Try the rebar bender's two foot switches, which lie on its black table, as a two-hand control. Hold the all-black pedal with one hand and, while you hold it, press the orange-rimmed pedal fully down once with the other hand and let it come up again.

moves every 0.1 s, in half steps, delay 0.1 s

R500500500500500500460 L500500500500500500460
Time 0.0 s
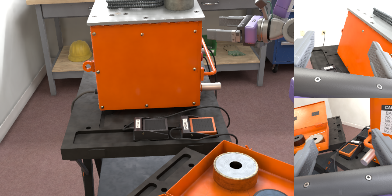C528 R591638616430507429429501570094e655564645 L545595532412507546546493589094e663558491

R492494498501502496460 L493504507498500498460
R478486496502504492460 L483508515495502495460
R462480486503508484500 L470518527492502490500
R449472478502512478460 L458528537491502486500
R441470468503516474460 L453542542487504481460
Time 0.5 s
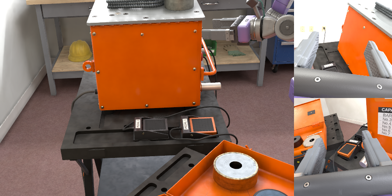C528 R583634613427516433433508574054e660560637 L539599538413516547547495588065e655558492

R435472459504518470460 L450552545486504479460
R433478448504518468460 L450560545486504479460
R432488442504518468460 L453566542484504478460
R437500439504520470460 L458570539484504478462
R446512434504520470500 L460572537486504479500
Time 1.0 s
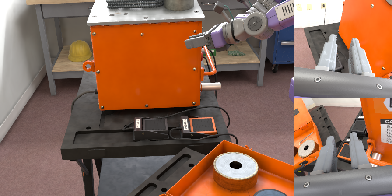C528 R565630598425540447451521585014e665557630 L526616550421540547550497587010e636563496

R458520437503516472500 L465566532487504481500
R466524444503514476500 L471554523489504486500
R473524452502512480500 L478548518490504488500
R480522459502510482500 L482542519492502488500
R487520471503508486500 L487532516494502491500
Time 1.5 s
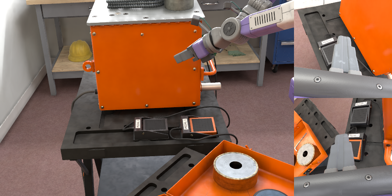C528 R556636584430557457468528590000e654558633 L518631556429556544552499585000e619574491

R492518480502506490500 L490524510495502493500
R493516482502506492500 L493520507495502495500
R494516480502506492500 L492520509497502495500
R494516480502504492500 L492520509497500495500
R493514482500504492500 L492522509495500495500
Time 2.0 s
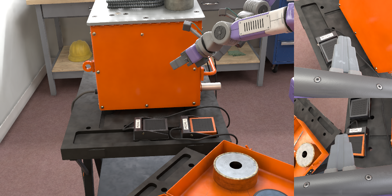C528 R554640578434564461475530592000e647558628 L516637559433561543553499585000e613579492

R493514482500506492500 L492522509495502495500
R490530469503510486500 L485538513494502491500
R485552452505514476500 L476562518489504484500
R480566445504516470500 L473578523486504479500
R483576450504518468500 L473584525484504478500
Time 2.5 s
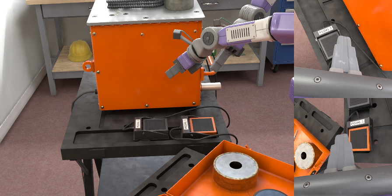C528 R551651568443576469490531595000e636558611 L511651563443573538556500583000e602590497

R491582455504518468500e430530433 L477582526484504478500
R494584460504518470500e426540453 L477584522486504479500
R491590472504518470500e425548469 L478586518485504481500
R494594480502518468500e422556481 L480588518483504480500
R496588491501516474500e428556492 L485580515485504481500
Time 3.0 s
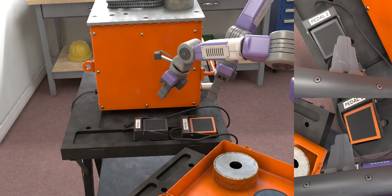C528 R549676558464591481515526595000e616570598 L505675569461587529559500581000e590610512

R496578501502510482500e441552500 L490572510489504484500
R496564507502504490500e456542504 L493556505492502490500
R496546509e472530507 L495542503
R497526505e485516505 L498522502
R500510502 L500508500
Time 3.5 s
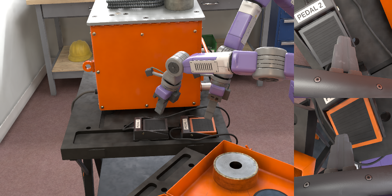C528 R547691560471594484522523595000e605580599 L503689571469592524561500579000e587623522

hold
hold
L498502500
L500512498
L500522498
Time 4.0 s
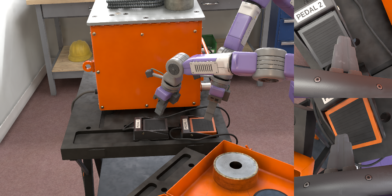C528 R547692560471594484522523595000e605580599 L503690571469592524561500580000e587623522

L500530498
L500534500
L500534500
L500530500
L500526500
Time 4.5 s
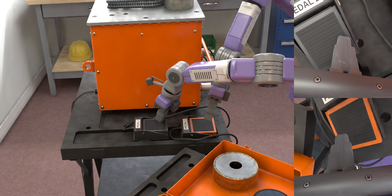C528 R548691560471594484522523595000e605580599 L503697571468592524560500580000e586627522

L500532500
L500530500
L500528500
L500530500
R498502500 L502532498
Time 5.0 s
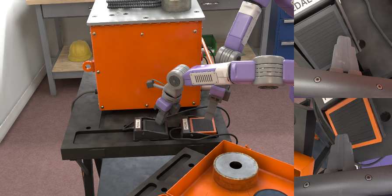C528 R548691560471594484522523595000e605580599 L503699571468592524560500580000e586629523

L502534498
L502538498
L502540500
L502542500
hold
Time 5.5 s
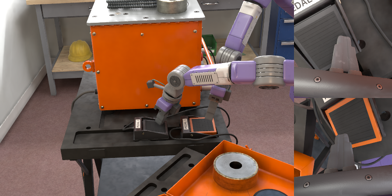C528 R548691560471594484522523595000e605580599 L503699571467591524560501580000e586629523

hold
hold
hold
hold
hold
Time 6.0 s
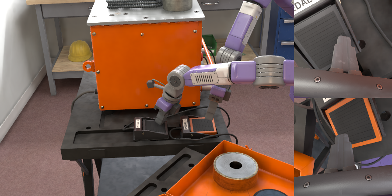C528 R548691560471594484522523595000e605580599 L503699571467591524560501580000e586629523

hold
hold
hold
hold
hold
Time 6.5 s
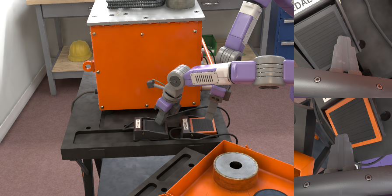C528 R548691560471594484522523595000e605580599 L503699571467591524560501580000e586629523

hold
hold
hold
R493514503
R493526505 L502544498
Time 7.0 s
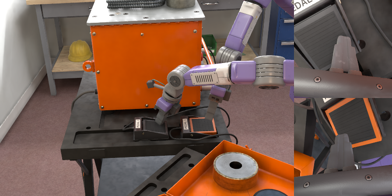C528 R548692560471594484522523595000e604581599 L503699571467591524560501580000e586629523

R493534505
R495536505 L502546498
R495534505
R495530503 L502548498
R495528503
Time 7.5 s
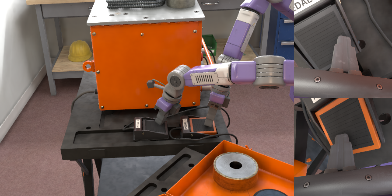C528 R548699561471594483522523595000e602585596 L503699571467591524560501580000e586629523

R495530503
R495528503 L502550498
R496526501
R496528501500502498500
R496528501
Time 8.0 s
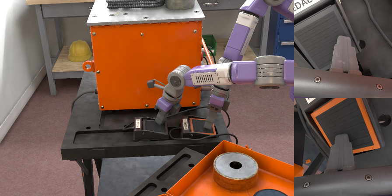C528 R548702562470594483522524595000e601586595 L503699571466591524560501580000e586630523

R496530501
R496532501
R495534503
R495536503
hold
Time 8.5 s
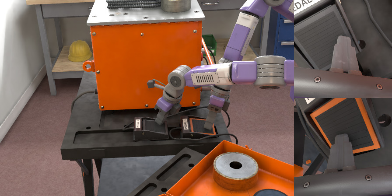C528 R548702562469594483522524595000e600586595 L503699571466591524560501580000e586630523

hold
hold
hold
hold
hold
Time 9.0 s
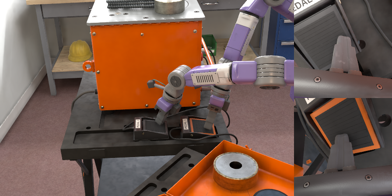C528 R548702562469594483522524595000e600586595 L503699571466591524560501580000e586630523

hold
hold
hold
R498524502
R498512500
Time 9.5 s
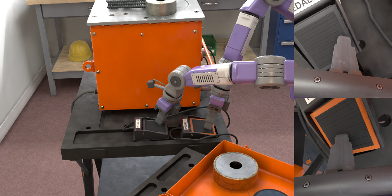C528 R548702562470594483522524595000e601586595 L503699571466591524560501580000e586630523

R498498498
R500484498
R507470497
R515456499500500498540
R519434498498500500540
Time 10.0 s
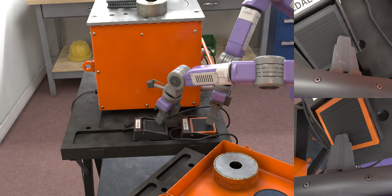C528 R550694561470594484522524595000e605580598 L503699571467591524560501580000e586629523

R529428500500500498540
R538428503500500498540 L502540498
R544430505500500498540 L502528498
R549436508500500498540 L503512496
R551442508500500500540e562458525 L505494495
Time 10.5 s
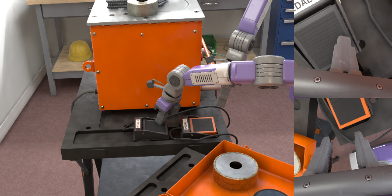C528 R560675562471594484523524595048e617569605 L503699571468592524560500580000e586629522

R547452507500500500539e557466521 L510474492
R540464506e545476521 L515460487498500498540
R529476506 L520436483500500500540
R520486504 L526422481500500500540
R510494502 L534422474500500500540
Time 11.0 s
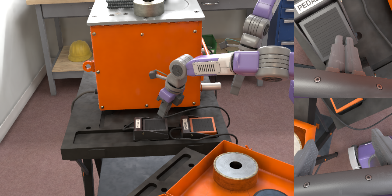C528 R572664564471594483523524595094e632560611 L507685567468592524560501580019e588615514

L539428469500500498540
L543434468500500498540
L545440468500500500540
L540450471500502500532e534444464
L533462476
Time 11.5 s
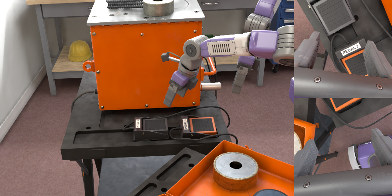C528 R572664564471594484523523595094e632560612 L519667558468592524561501579091e597598501

L524474482500500498500
L514484489
L507494495
hold
hold
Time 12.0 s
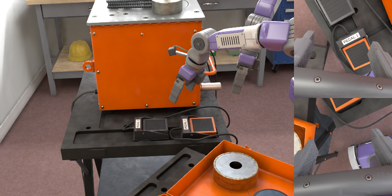C528 R572664564471594484523524595094e632560612 L523663556469592524561500580094e600593498

hold
hold
hold
hold
hold
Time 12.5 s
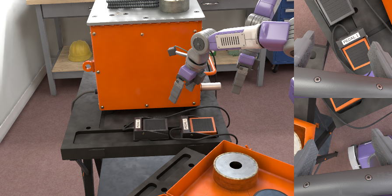C528 R572664564471594484523523595094e632560612 L523663556469592524561500579094e600593498

hold
hold
hold
hold
hold
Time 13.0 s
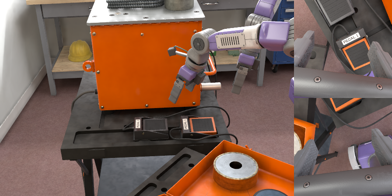C528 R572664564471594484523523595094e632560612 L523663556469592524561500579094e600593498

hold
hold
hold
hold
hold
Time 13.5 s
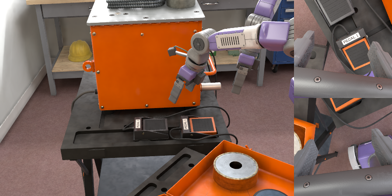C528 R572664564471594484523523595094e632560612 L523663556469592524561500579094e600593498

hold
hold
hold
hold
hold
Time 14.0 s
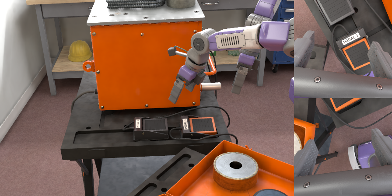C528 R572664564471594484523523595094e632560612 L523663556469592524561500579094e600593498

hold
hold
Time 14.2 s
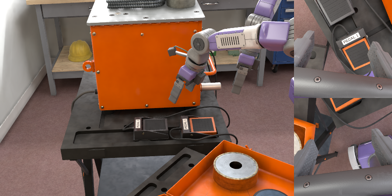C528 R572664564471594484523523595094e632560612 L523663556469592524561500579094e600593498

hold
hold
hold
hold
hold
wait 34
done
